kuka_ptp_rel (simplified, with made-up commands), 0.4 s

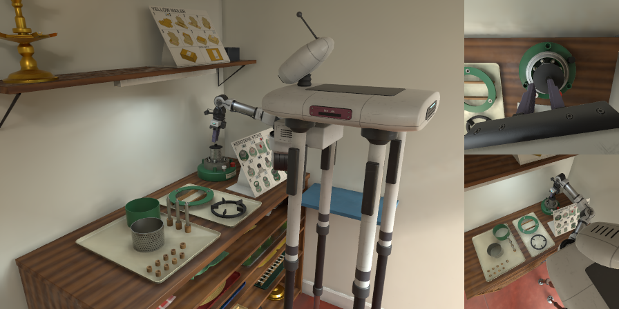R joints 65 99 -77 79 -84 93 0, 808 -237 1083, 20 4 -98, 28 -96 2, 25. Torso joints 665. Base. Camera -401 1225 1613, 57 -76 -31, -80 -59 -2

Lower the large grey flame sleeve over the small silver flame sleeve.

PTP_REL {A1 -1.58, A2 1.78, A3 0.77, A4 11.10, A5 2.42, A6 1.34, A7 8.83}
